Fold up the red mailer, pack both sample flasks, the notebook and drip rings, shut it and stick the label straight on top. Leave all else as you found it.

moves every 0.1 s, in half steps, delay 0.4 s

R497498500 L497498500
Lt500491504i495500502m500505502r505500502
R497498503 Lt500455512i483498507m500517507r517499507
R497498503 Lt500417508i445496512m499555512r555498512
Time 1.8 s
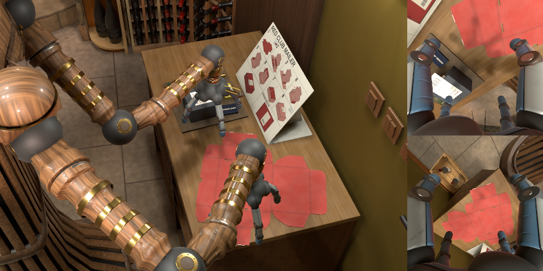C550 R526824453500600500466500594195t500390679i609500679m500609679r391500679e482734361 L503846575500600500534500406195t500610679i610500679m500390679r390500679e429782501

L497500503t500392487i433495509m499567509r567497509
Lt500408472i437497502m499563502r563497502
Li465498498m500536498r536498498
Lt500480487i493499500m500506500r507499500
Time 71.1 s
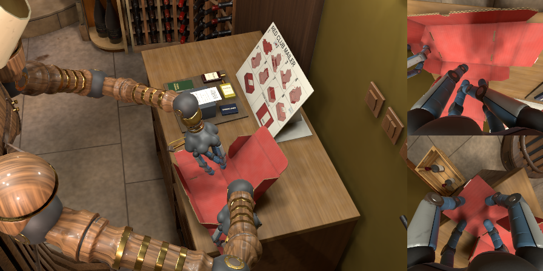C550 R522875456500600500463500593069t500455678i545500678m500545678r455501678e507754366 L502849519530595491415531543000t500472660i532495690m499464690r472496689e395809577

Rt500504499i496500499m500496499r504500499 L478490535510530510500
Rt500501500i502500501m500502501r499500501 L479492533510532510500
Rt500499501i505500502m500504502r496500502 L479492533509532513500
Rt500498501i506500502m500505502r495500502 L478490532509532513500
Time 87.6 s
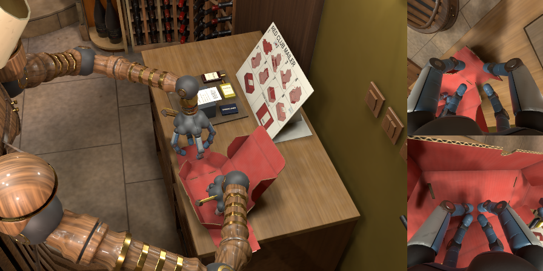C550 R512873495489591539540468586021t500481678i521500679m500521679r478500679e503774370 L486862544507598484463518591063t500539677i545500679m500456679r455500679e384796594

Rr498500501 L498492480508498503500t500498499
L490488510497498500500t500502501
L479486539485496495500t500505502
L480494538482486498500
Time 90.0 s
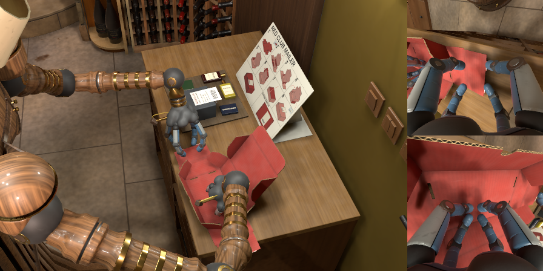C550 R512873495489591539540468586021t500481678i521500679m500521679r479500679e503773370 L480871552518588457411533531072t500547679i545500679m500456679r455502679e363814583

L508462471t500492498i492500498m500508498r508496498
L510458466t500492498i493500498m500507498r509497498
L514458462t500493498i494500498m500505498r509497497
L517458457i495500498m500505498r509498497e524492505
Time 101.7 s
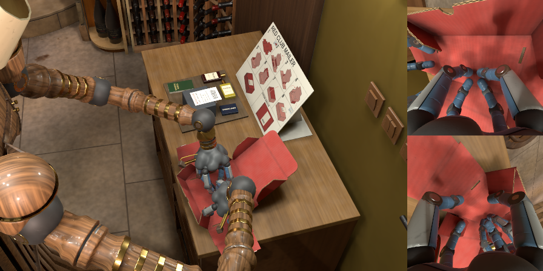C550 R514867482486593535465463586075t500453679i551500679m500548679r449501678e503766362 L507873507518592465411530534020t500520678i521500678m500480679r479501679e398813571

R528496427t500493503i508500504m500511504r492500504e479494446
R530498420501500501500e474498442
R530498423504502502500e472498444
R522498444503512509500m500505502 Lt500516506r497499501
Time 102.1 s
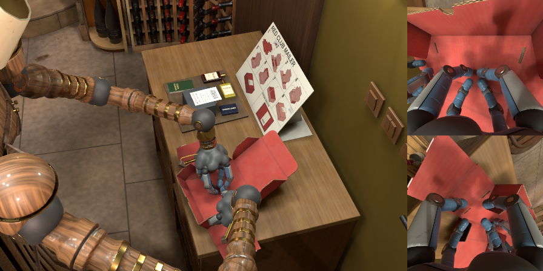C550 R518868471487594533465465587049t500464675i535500674m500532673r466500674e501764355 L507873507518592465411530534020t500519678i521500678m500480679r479500679e398813571

R508500468500524514500
R502500482498532515500
R499500484497532514500
R499500482497532514500e492504488
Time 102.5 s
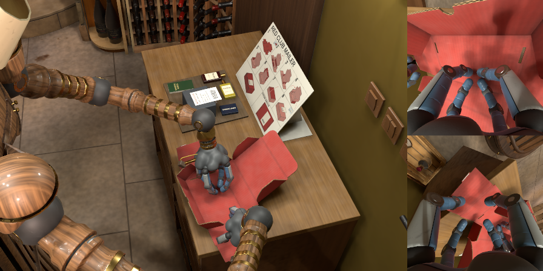C550 R525867454486593535467462587069t500455679i544500679m500544678r456500679e496763342 L507873507518592465411530534020t500520678i521500678m500480679r479500679e398813571

R501500480498532515500e491504487
R502500482498532515500e489508488 Lt500515507
R501500483498530515500e488508487 Lr498500501
R499500482500530514500e488504484
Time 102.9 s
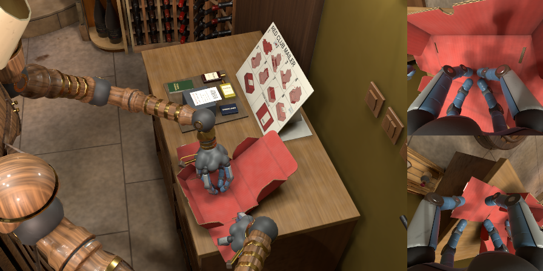C550 R525867449484591537492461592070t500455679i544500679m500545679r456500679e492765337 L507873507518592465411530534021t500520678i521500678m500480679r479500679e398813571

R499500482500532514500
R501510483501528516500
R499522490502524514500 Lr499501501
R497530500503514509500
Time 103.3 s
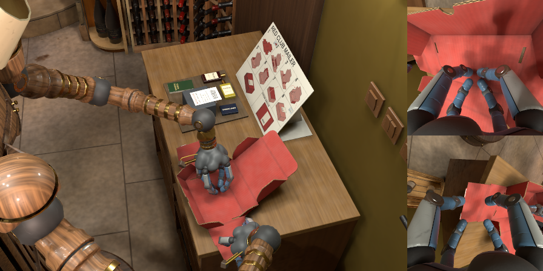C550 R526868445483590540520463591070t500455679i544500679m500545679r456500679e489765333 L507873507518592465411530534021t500520678i521500678m500480679r478499679e398813571

R492530512503504503500
R488518522 Lr500501500
R488504525e511504517
R491492519e512492513
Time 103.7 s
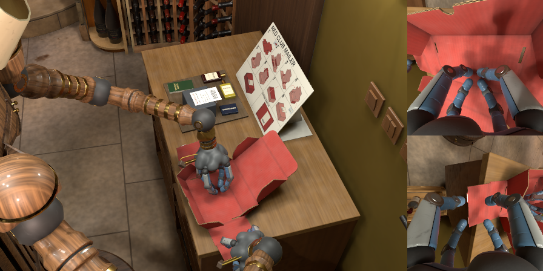C550 R526871442482587545542465584070t500455679i544500679m500545679r456500679e486769330 L507873507518592465411530534021t500520678i521500678m500480679r478499679e398813571

R491484517499500499500t500502500
R491478517t500502500i499500500m500499500
R491476519499500499500t500506498i494500498m500494498r506503498 Lr501500500
R491474519t500509497i490500497m500490497r511503497
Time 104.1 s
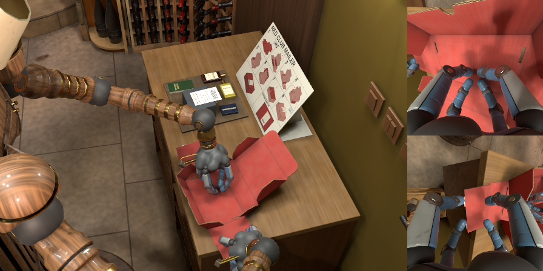C550 R525874445482587546542465584072t500452679i544500679m500545679r455498679e486772332 L507873507517592465411530534021t500520678i521500678m500480679r478500679e398813571

R489472521500500500500t500511496i489500496m500489496r513504496
R491472522t500510497
R494474514t500504499i497500499m500497499r505502499 Lt500514505
R496480507t500500501i501500501m500501501r500501501
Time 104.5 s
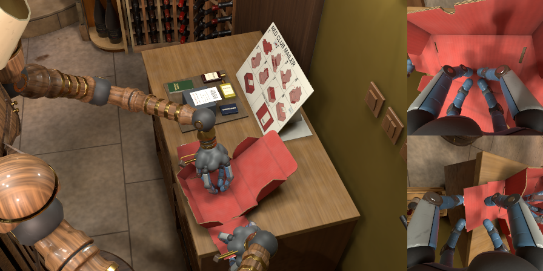C550 R524870446483589543542467585070t500451679i541500678m500542678r456496678e488768332 L507873508517592466411530535021t500520679i521500678m500480679r479500679e398813571

Ri503500502m500503502r498501501
Rt500498501i504500502m500503502r498501501
Rt500499501i503500502m500503502r498501501 Lt500513506
R497496503t500498501i503500501m500503501r498501501
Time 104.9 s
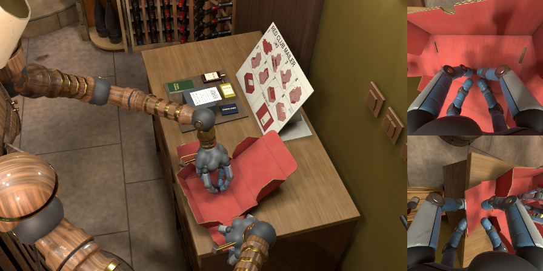C550 R523865450483589543542467585052t500462676i533500675m500533675r465499676e489766333 L507873508517592465411530534021t500520678i521500678m500480679r480500679e398813571

R494482511i502500501r498501501e511488509 Lr499500499
R489466524m500502501e517478512
R485458536500502500500e518478516
R482456542e519480520
R480458546r500501500e520484525
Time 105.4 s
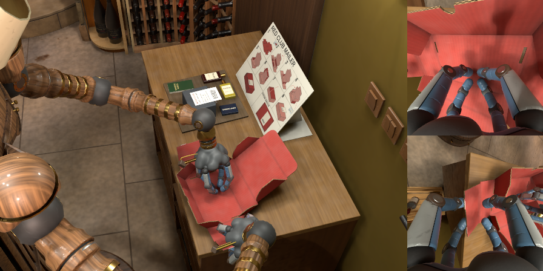C550 R523864450483588544542467584058t500459678i537500678m500537678r462499678e489765333 L507873508517592466411530534021t500520678i521500678m500480679r480500679e398813571

R480464549e523486531 Lt500512507r500500501
R478470553i501500500e526488539
R477476554
R475484559497500500500
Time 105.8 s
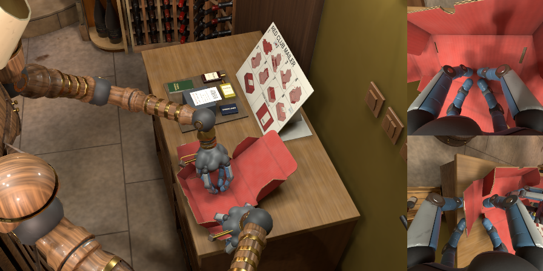C550 R520856457483588544543467584061t500458678i538500678m500539678r460499678e493760335 L507873508517592466411530534021t500520678i521500678m500480679r479500678e398813571

R474490560496500498500
R477498557494498497500e528492556 Lt500513505
R477504552494498497500t500497501i506500501m500506501r495501501e526492558
R480506549496500498500r494501501e521500554
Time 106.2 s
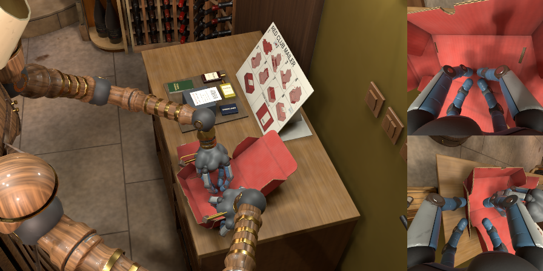C550 R516849468483589543543467584061t500458678i539500678m500539679r460499678e497756342 L507873508517592466411530534020t500520679i521500678m500480679r479500679e398813571

R486504532m500505500r493501500
Rt500499500r495502500
hold
R499500499500500500500 L499498499500500500500
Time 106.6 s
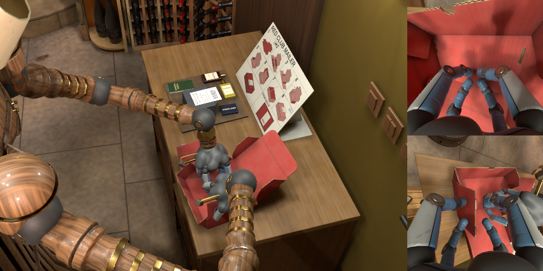C550 R511848480484591539542470586062t500458678i540500678m500540679r459499678e504754354 L507873508517592466411529534020t500519678i521500678m500480679r479500679e398813571

Rr500502501
hold
Rr501501501 Lt500508503
Rr502501500
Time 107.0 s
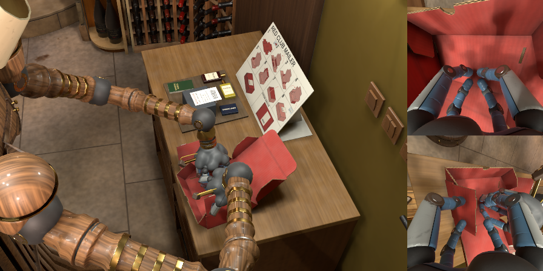C550 R509849484485591538542471586069t500456679i545500679m500545679r453500679e505755358 L507873508517592466411530534020t500520678i521500678m500480679r479500679e398813571

Lt500507503
R495502510r503501499 L496512498
R491506519 L496522496499500499500t500506502
R496504507r504501499 L496524496
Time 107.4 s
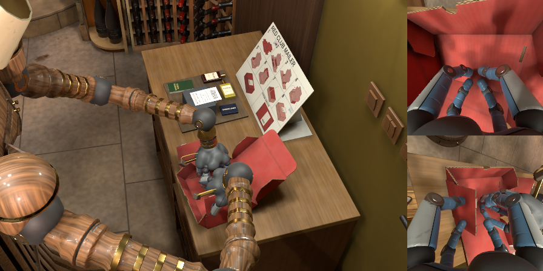C550 R509849484485591538542471586069t500455679i545500679m500545679r453500679e505754358 L507873508517592466411529535024t500523680i521500678m500480679r479500679e399813571

R509498481503498500500r505502499 Lt500508504
R517494460504498502500r505501499
R519494453506500503500e482504454 L502518493499500499500t500510505
R519498453e482504457
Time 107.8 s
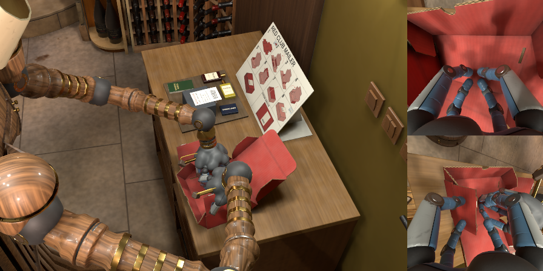C550 R508849486485591538542471586069t500455679i545500679m500545679r452500679e505755360 L507873508517592466411529534021t500520678i521500678m500480679r479500679e398813571

R519504455504500502500e482504460
R517508457 Lt500511506r498502501
R519510455501500501500r501499500
R517512454503500503500r500499500
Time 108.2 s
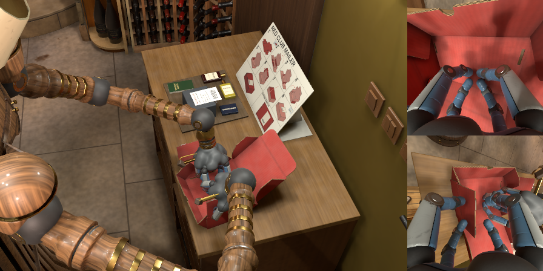C550 R511848479484590540542469585069t500455679i545500679m500545679r456501679e502756352 L506874508517592466411529534020t500519677i521500678m500480679r480499678e398813571

R517510454r499499500 Lt500512506r498502501
R512506466r498500500 Lr498502501
R506502486500500500500
Lt500512506
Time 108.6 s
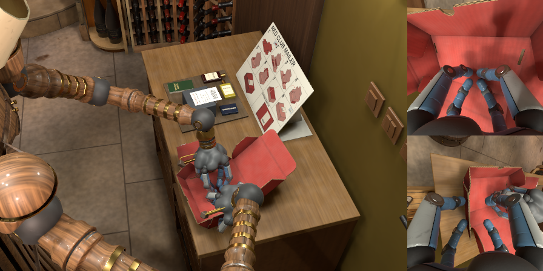C550 R515850469483589542542467585069t500455679i545500679m500545679r457501678e498757344 L506874508517592466411529534020t500519677i521500678m500480679r480499678e398813571

R499500501 Lr497502501
hold
hold
R504502496503500500500t500503500i496500500m500497500r503500500e500500500 Lt500513506
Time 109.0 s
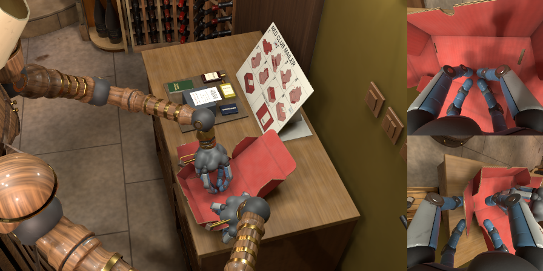C550 R518851462482588544542467584069t500455679i545500679m500545679r456500678e494759338 L506874508517592466411529534020t500519677i521500678m500480679r480500678e398813571

R510506490504500502500t500509500i491500500m500491500r508500500 Lt500513507
R512508486504500502500t500512500i488500500m500488500r511500500
R510508488504500502500t500511500i488500500m500488500r511500500 Lr497501502
R506504495t500505500i494500500m500495500r505500500
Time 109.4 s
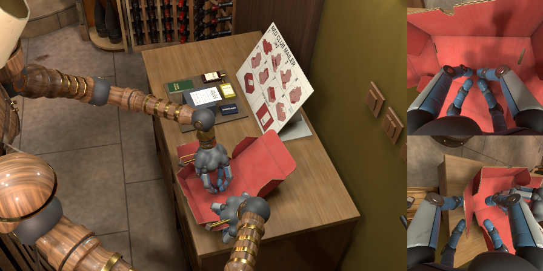C550 R518851462482588544542466584069t500455679i545500679m500545679r455500678e494759338 L506874508517592466411529534020t500519678i521500678m500480679r480500678e398813571

Rt500503500i496500500m500496500r505500500
Rt500503499i496500499m500496499r503500499
Rt500507497i490500496m500490496r509500496
Rt500513494i482500491m500482491r517500492 Lr497500501
